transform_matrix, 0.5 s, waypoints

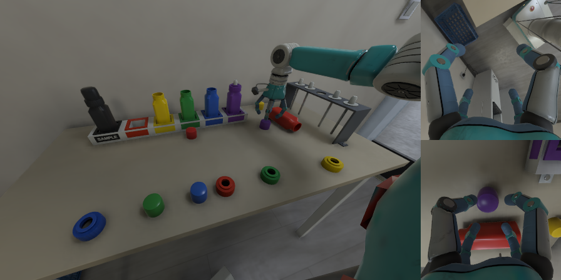R 437 -565 65, 2 -1 -100, 43 -90 2, 58, tips 0 -36 123, 36 0 123, 0 36 123, -36 0 123. L 349 327 326, -1 1 -100, 0 -100 -1, 100, tips 0 57 123, 57 0 123, 0 -57 123, -57 0 123. Base. Head -36 38. Camera 146 -51 343, 64 -46 -62, -59 -81 0
right matrix: 0.904 0.428 0.020 0.437 0.428 -0.904 -0.012 -0.565 0.012 0.019 -1.000 0.065; gripper: 0.058; thumb: 0.000 -0.036 0.123; index: 0.036 0.000 0.123; middle: 0.000 0.036 0.123; ring: -0.036 0.000 0.123
left matrix: 1.000 0.001 -0.007 0.349 0.001 -1.000 0.007 0.327 -0.007 -0.007 -1.000 0.326; gripper: 0.100; thumb: 0.000 0.057 0.123; index: 0.057 0.000 0.123; middle: 0.000 -0.057 0.123; ring: -0.057 0.000 0.123
base: 0.000 0.000 0.000
head: -0.627 0.664

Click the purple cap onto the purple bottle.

right matrix: 0.900 0.435 0.018 0.434 0.435 -0.900 -0.012 -0.557 0.011 0.018 -1.000 0.026; middle: 0.000 0.035 0.123
left matrix: 1.000 0.001 -0.008 0.349 0.001 -1.000 0.007 0.327 -0.008 -0.007 -1.000 0.326
head: -0.626 0.661
